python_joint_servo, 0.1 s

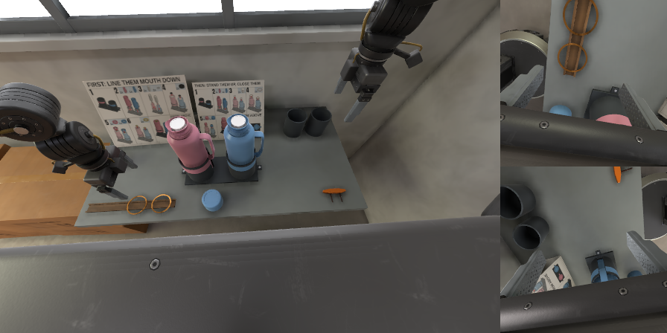R joints 131 36 -127 109 -69 27 -109, 500 -302 362, 0 0 -100, -100 7 0, 110. L joints 113 60 -129 132 -68 -4 -113, 373 385 191, 0 0 -100, 100 0 0, 102. Torso joints 735. Base. Camera 116 -4 693, 49 -3 -87, -6 -100 0
right.servo_j([2.295, 0.629, -2.223, 1.906, -1.213, 0.472, -1.896])
right.gripper.move(0.110)
left.servo_j([1.972, 1.048, -2.252, 2.301, -1.194, -0.066, -1.967])
left.gripper.move(0.102)
torso.move(0.735)
base.move(0.000, 0.000, 0.000)

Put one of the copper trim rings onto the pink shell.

right.servo_j([2.287, 0.631, -2.225, 1.910, -1.208, 0.463, -1.892])
left.servo_j([1.774, 1.128, -2.201, 2.218, -1.155, -0.192, -2.119])
torso.move(0.738)
